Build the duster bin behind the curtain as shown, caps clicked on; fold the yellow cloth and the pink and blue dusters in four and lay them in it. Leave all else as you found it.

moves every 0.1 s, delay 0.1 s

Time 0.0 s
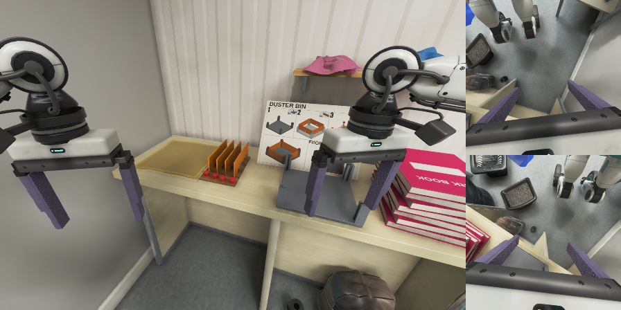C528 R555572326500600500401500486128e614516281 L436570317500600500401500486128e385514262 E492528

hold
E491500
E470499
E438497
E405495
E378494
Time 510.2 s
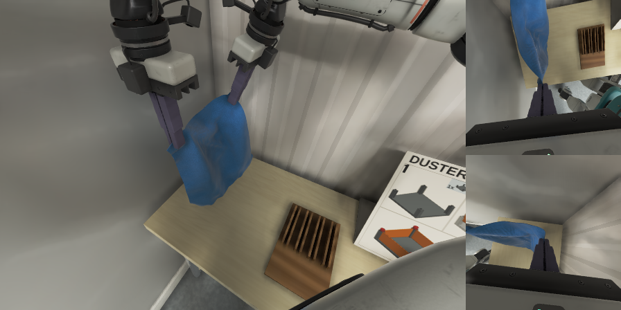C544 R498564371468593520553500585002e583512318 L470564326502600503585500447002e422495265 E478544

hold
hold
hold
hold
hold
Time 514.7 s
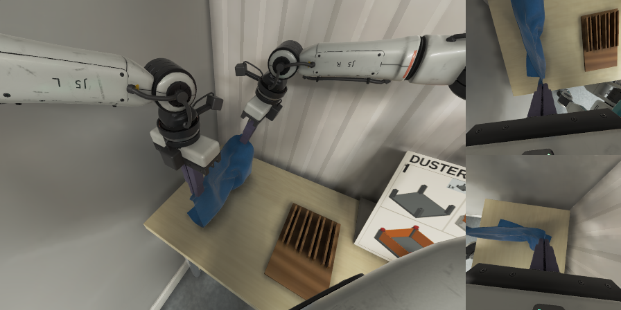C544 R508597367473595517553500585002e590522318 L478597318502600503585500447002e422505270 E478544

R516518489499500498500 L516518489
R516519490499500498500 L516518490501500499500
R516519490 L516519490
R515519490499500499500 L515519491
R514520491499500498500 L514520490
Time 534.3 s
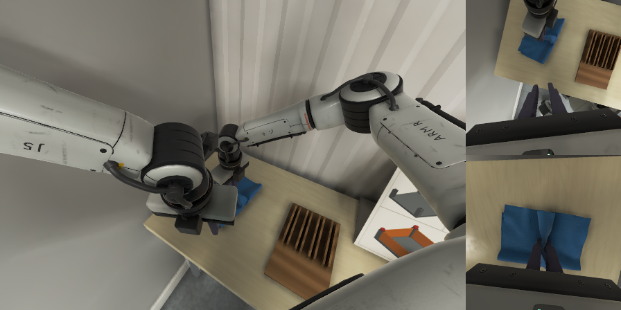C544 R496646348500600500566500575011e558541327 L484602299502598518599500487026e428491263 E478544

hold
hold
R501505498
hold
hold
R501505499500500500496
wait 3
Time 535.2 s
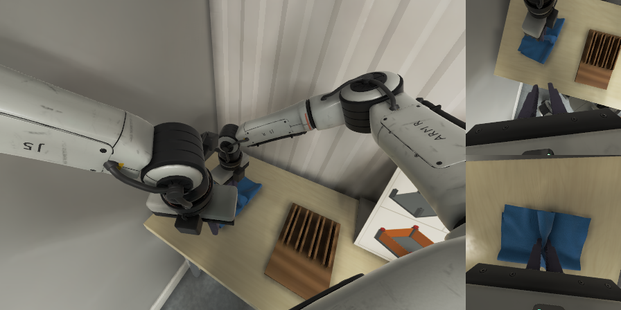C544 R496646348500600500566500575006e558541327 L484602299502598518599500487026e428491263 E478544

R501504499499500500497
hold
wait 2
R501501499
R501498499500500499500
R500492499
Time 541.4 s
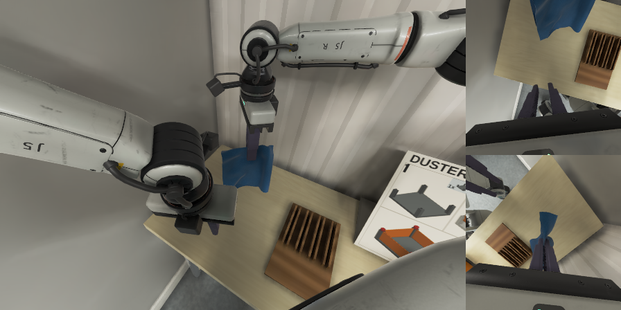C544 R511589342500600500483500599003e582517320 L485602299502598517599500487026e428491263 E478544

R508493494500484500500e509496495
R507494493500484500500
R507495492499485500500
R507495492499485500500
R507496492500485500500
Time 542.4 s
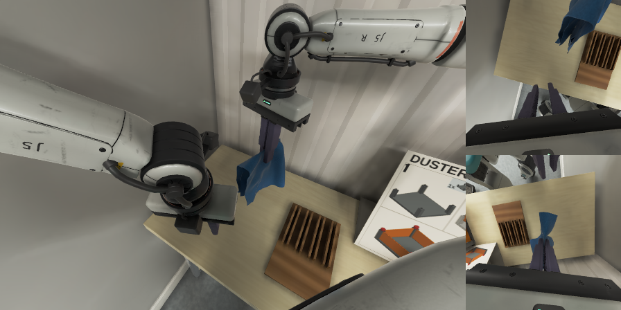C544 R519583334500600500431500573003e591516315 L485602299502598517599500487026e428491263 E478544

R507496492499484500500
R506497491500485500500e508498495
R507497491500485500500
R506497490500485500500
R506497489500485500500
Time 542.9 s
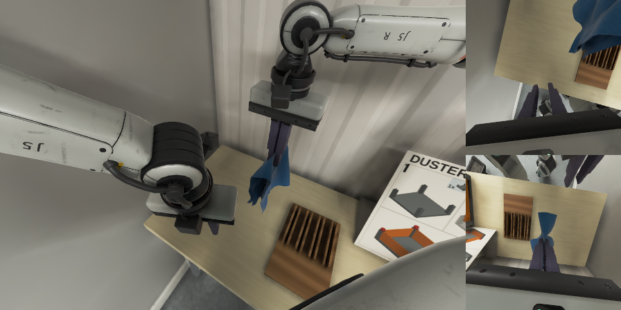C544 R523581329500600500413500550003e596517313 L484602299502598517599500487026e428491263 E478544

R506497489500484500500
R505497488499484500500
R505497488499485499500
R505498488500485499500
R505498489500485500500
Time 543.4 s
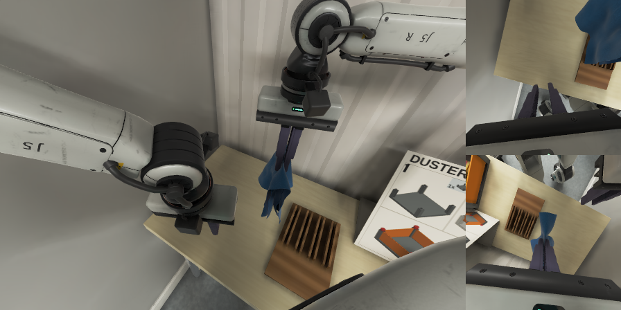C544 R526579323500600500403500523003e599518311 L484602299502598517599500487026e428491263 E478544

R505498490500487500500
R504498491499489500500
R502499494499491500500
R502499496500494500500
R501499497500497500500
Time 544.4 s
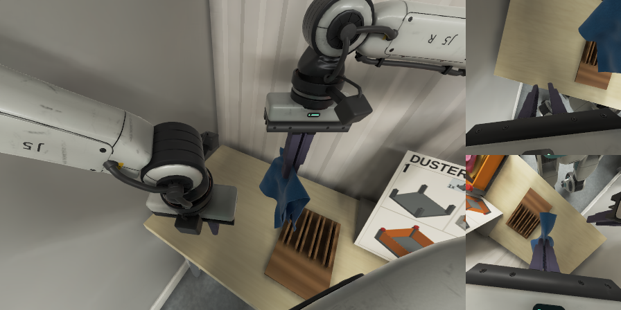C544 R528578317500600500400500500003e602519309 L484602299502598517599500487026e428491263 E478544

hold
hold
hold
hold
hold
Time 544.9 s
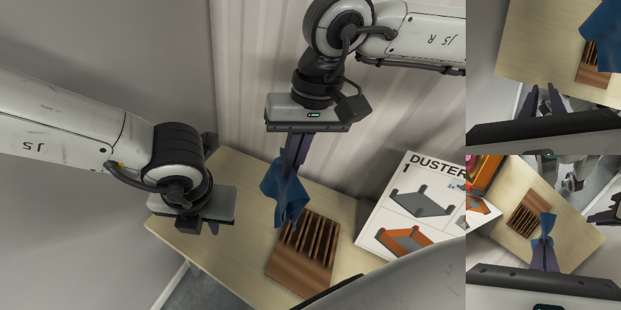C544 R528578317500600500400500500003e602519309 L484602299502598517599500487026e428491263 E478544

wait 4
B500500497
B500500490
B500500480
B500500470
R501500500 L501500500 B500500461
B500500452
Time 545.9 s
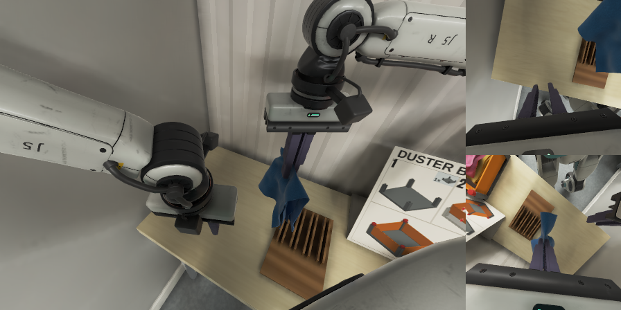C544 R528578317500600500400500500003e602519309 L485602299502598517599500487026e428491263 E478544

R501500500 B500500444
B500500437
B500500431
B500500427
L501500500 B500500424
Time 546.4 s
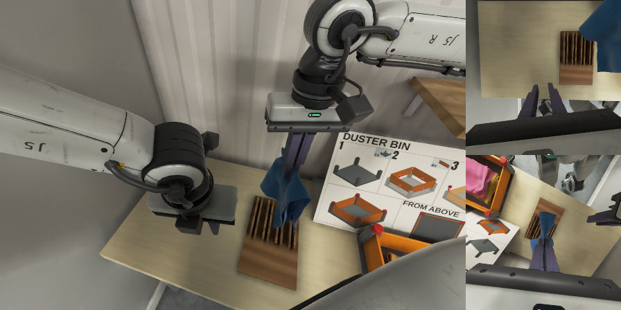C544 R529578317500600500400500500003e603519309 L485602299502598517599500487026e428491263 E478544

B500500421
B500500420
R501500500500501500500 B500500421
B500500423
B500500426
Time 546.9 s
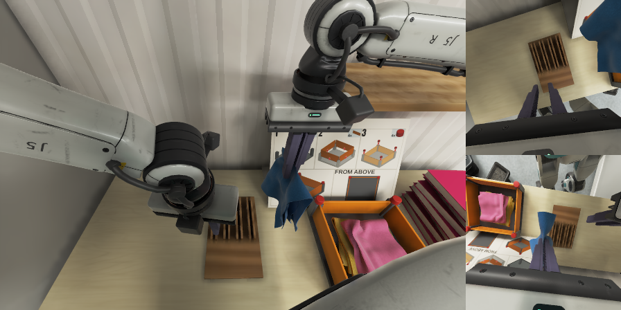C544 R529578317500600500400500500003e603519309 L485602299502598517599500487026e428491263 E478544

B500500430
B500500435
B500500441
R499500500 B500500449
Re499497500 L499500500 B500500457
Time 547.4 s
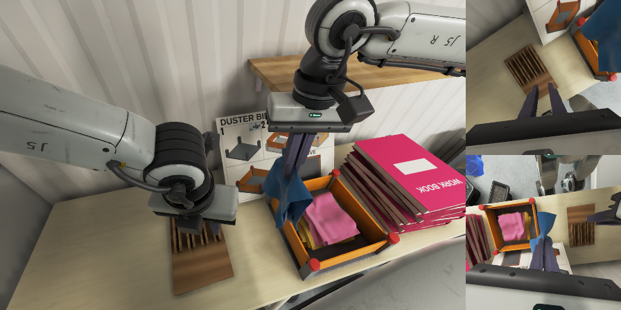C544 R529578318500600500400500500003e603519309 L485602299502598517599500487026e428491263 E478544

B500500466
B500500476
R499500500 B500500486
L499500500
hold
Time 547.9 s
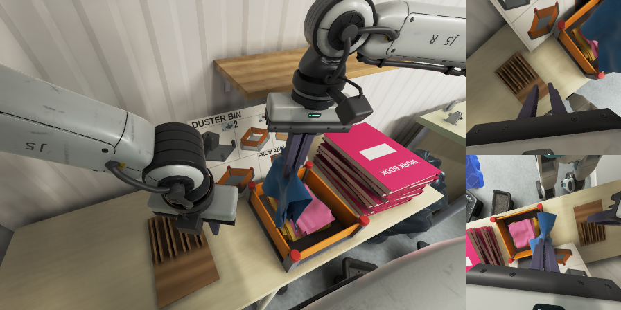C544 R528579318500600500400500500003e603518309 L485602299502598517599500487026e428491263 E478544

hold
hold
hold
hold
E488501
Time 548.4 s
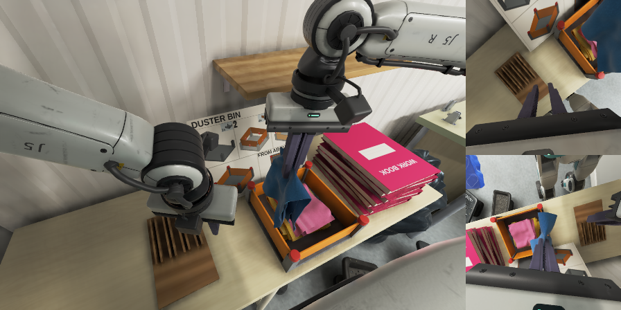C544 R528579318500600500400500500003e602518309 L485602299502598517599500487026e428491263 E478544

E465504
E440506
E431508
E444506
hold
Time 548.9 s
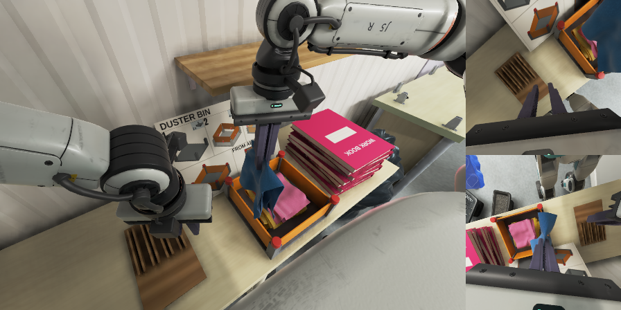C545 R511578322500600500402500481003e585518328 L471602295499598518600500507026e423490249 E467545

hold
hold
hold
hold
hold
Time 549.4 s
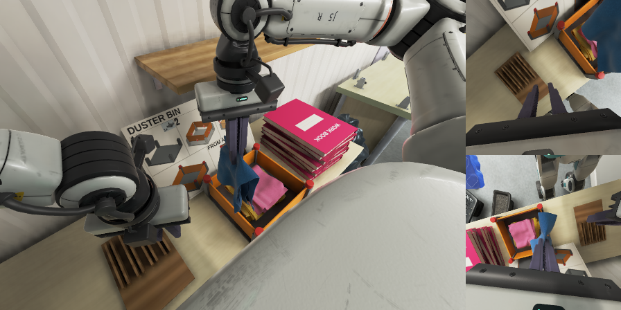C546 R500578323500600500405500470003e573518337 L464602291497598517598500518026e421490240 E460546

hold
hold
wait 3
R498501499499499501500
R495503497499497502500
R493505495498495504500
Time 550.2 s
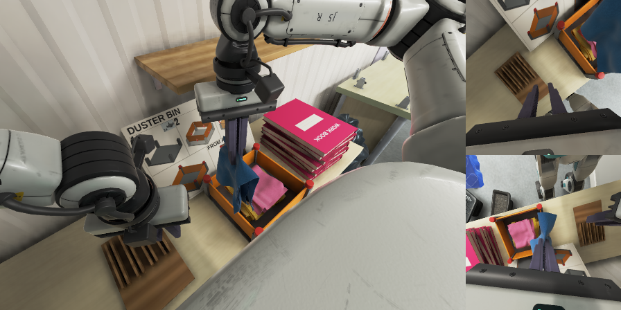C546 R500578322499600499405499468003e573518338 L464602291497598517598500518026e421490240 E460546

R491506494498494506500
R488508493497492507500
R486509491496490508500
R485510491496490508500
R486511491496490508500
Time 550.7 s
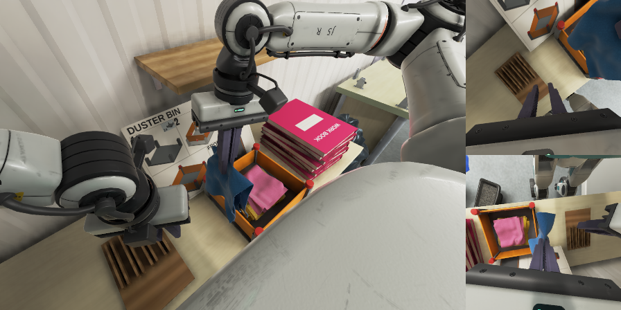C546 R493583318488599492412486455003e575521338 L464602291497598517598500518026e421490240 E460546

R486513491496490509500
R487515491495491509500
R491518493495493508500
R493521496496495506500
R495522498497496505500
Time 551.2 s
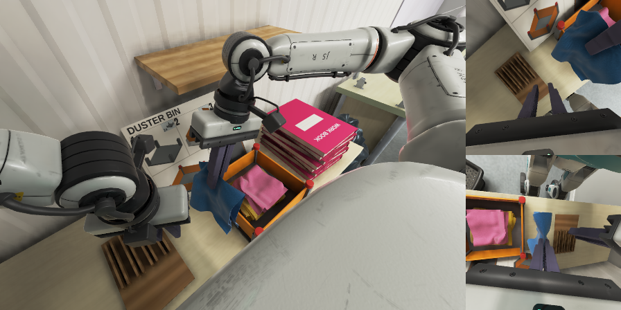C546 R487591314476595481423470443003e577527338 L464602291497598517598500518026e421490240 E460546

R497522499497497505500
R498521499497498505500
R498522500497498504500e506506498
R499522501496498504500
R501520502497498504500
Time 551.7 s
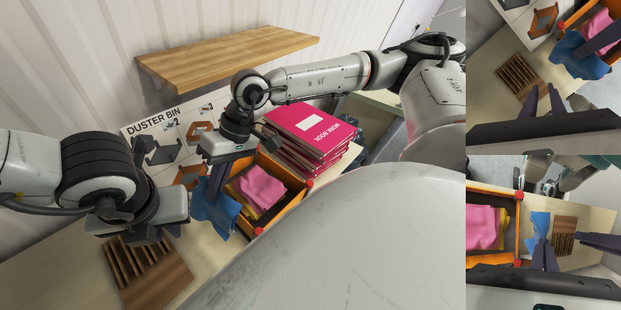C546 R485603314469592474429460441003e580533337 L464602291497598517598500518026e421490240 E460546

R506519505497498504500
R509516509498499503500
R512512511499499502500
R515509513
R517507514
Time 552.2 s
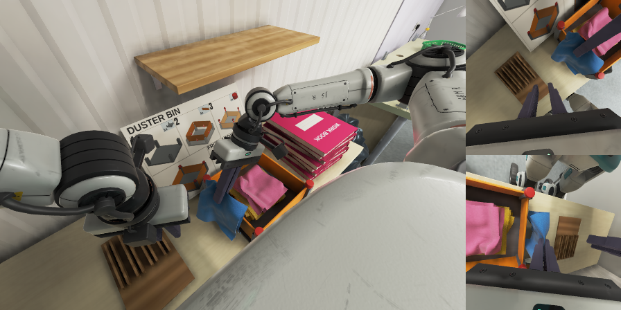C546 R490612318465589470433454441003e586537334 L464601291497598517598500518026e421490240 E460546

R517507514
R516507514
R516508514500500499500
R516509514
R516509514501500499500
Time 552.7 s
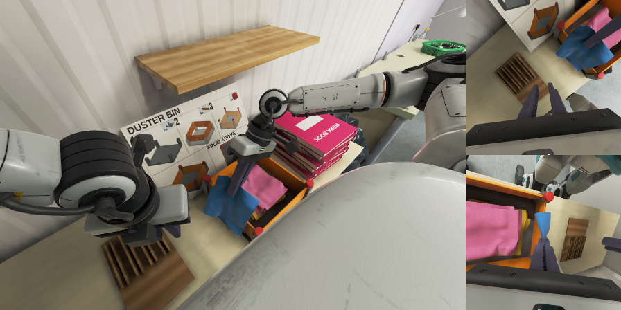C546 R499616326466589470433454441003e593538330 L464601291497598517598500518026e421490240 E460546

R516509514502500498500
R516509514
R516509514501500498500
R516509514502500498500
R514508512502500498500
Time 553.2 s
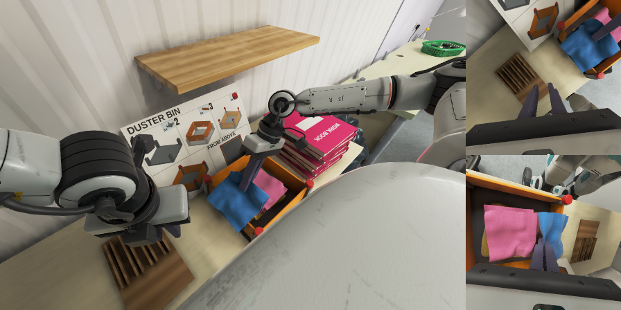C546 R507621333468591472432458440003e596539328 L464601291497598517598500518026e421490240 E460546

R512506510502500498500
R509505508
R506503506501500499500
R503502503
hold
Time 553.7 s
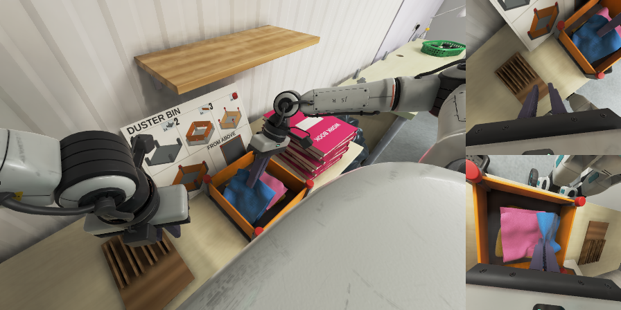C546 R513624338471592474431461439003e598539326 L464601291497598517598500518026e421490240 E460546

hold
hold
hold
hold
hold
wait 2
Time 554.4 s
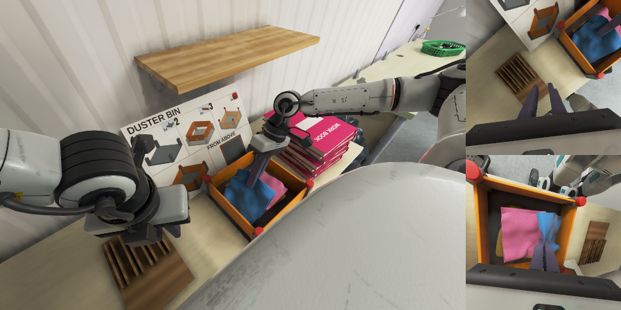C546 R513624338471592474431461439003e598539326 L464601291497598517598500518026e421490240 E460546

hold
Re501505499 Le500499500
hold
hold
Re501505499 Le500500500
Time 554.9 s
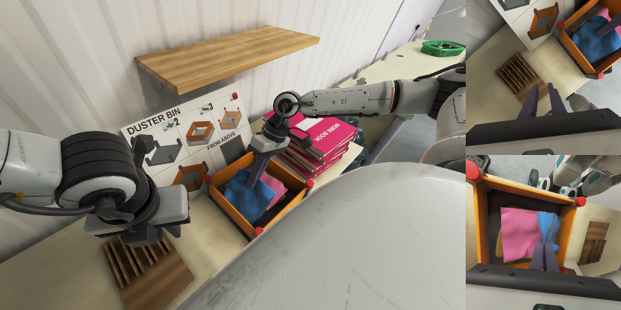C546 R513624338471592474431461439003e598540326 L464602291497598517598500518026e421490240 E460546

hold
Re501506498
hold
R501500500
R502499502e501503498 Le500500501
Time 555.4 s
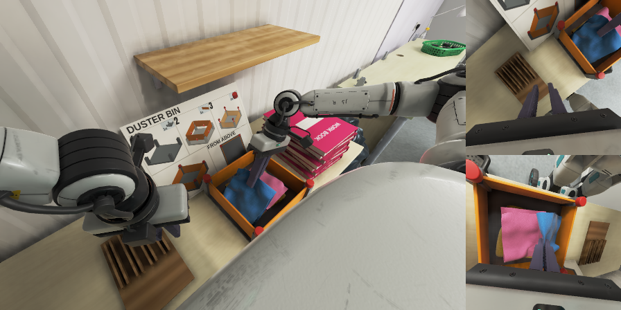C546 R513623338471592474431461439003e599542325 L464601291497598517598500518026e421490240 E460546

R504501503
R506502504499500501500
R506501507
R509502508
R510503508
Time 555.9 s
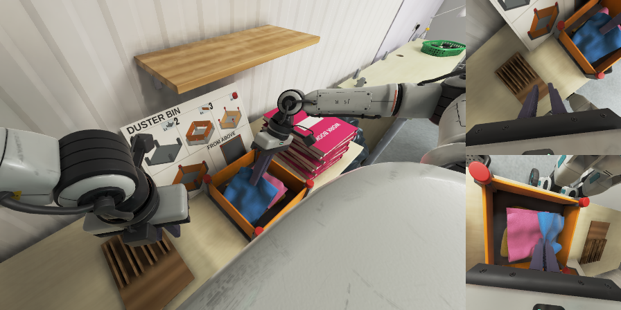C546 R515624341470592474431460440003e600542324 L464601291497598517598500518026e421490240 E460546

R510504508
R509504508499499501500
R509504509
R509505508500500500500
R508505506
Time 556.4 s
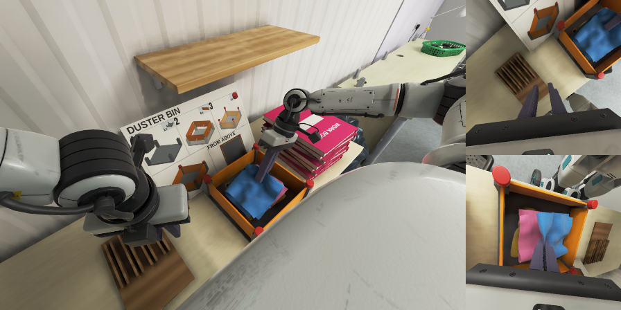C546 R521626345469591473432459439003e601542324 L464601291497598517598500518026e421490240 E460546

R505503504
R503502504e500503498
R502501503e501508498 Le500500501
R502501500
R501501500
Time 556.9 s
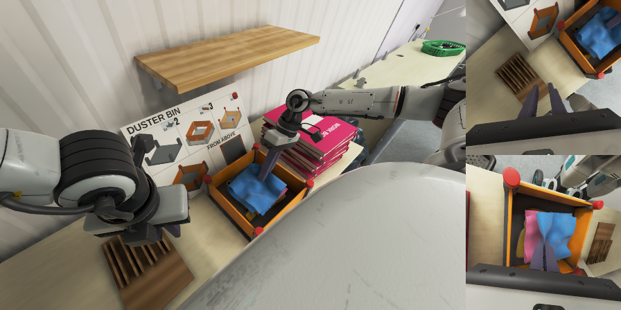C546 R523628347470591473432459439003e601544323 L464601291497598517598500518026e421490240 E460546

hold
hold
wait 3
R500500500500500500533
hold
hold
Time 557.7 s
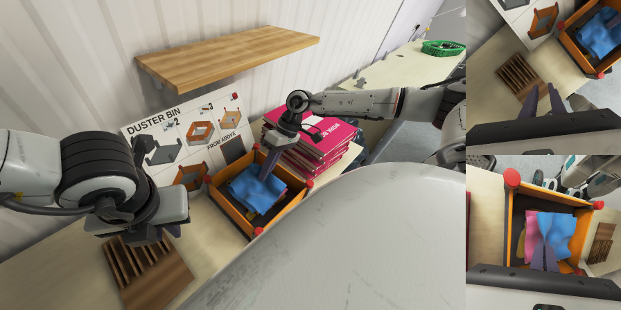C546 R523628347470591473432459439004e601544323 L464602291497598517598500518026e421490240 E460546

hold
hold
hold
hold
hold
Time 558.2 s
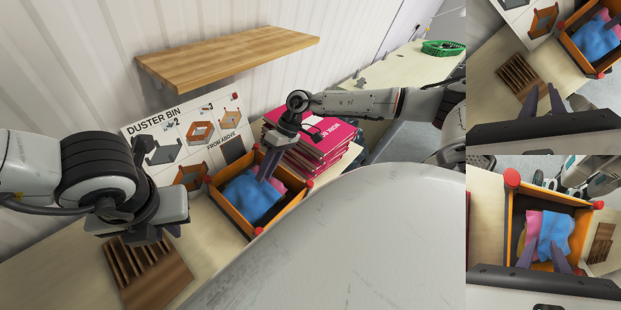C546 R523628347470591473432459439036e601544323 L464602291497598517598500518026e421490240 E460546

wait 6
R502499502501501499500
R504497504502502498500
R506495505503502497500
R508493506504503495500
R508489507504504494500
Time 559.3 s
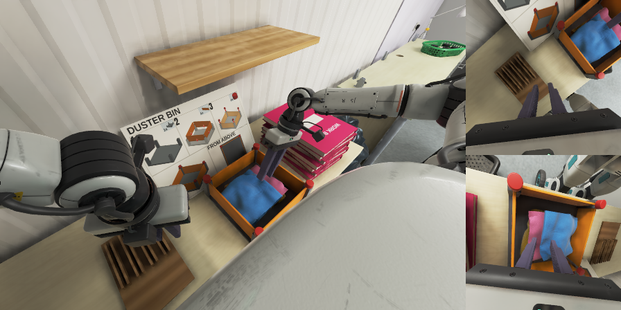C546 R525627349472593477429464440036e602543322 L464602291497598517598500518026e421490240 E460546

R507485506505505493500
R505483503505505493500
R502482500505505493500
R499482497504505494500
R498482495503505495500
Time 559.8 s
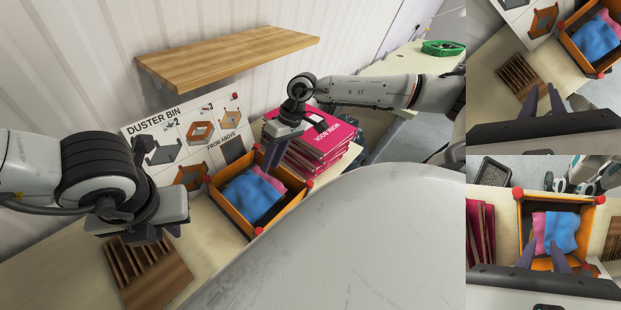C546 R528618351483598488419479444036e603539321 L464602291497598517598500518026e421490240 E460546

R498482495503505495500
R497483494503505495500
R496484492502505495500
R496485491501504496500
R495486490501504497500
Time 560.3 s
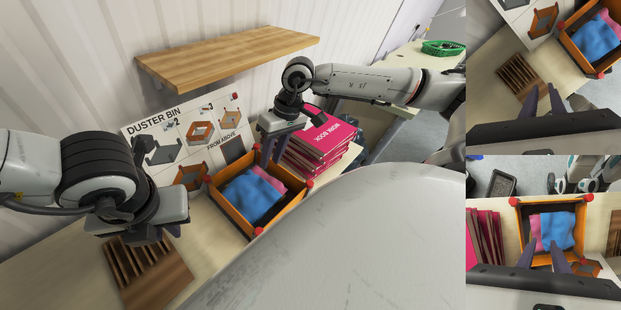C546 R526608347491599495413490452036e602540322 L464602291497598517598500518026e421490240 E460546

R495487488501504497500
R495487488501504497500
R494487488501504498500
R494487487501504498500
R495487487501503497500
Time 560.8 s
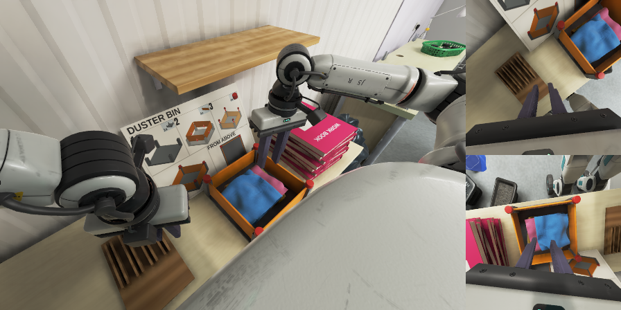C546 R523601341496600498409495459036e599543325 L464602291497598517598500518026e421490240 E460546

R495488490501503497500
R496490492500503498500
R497493493500502499500
R498495495500501499500
hold
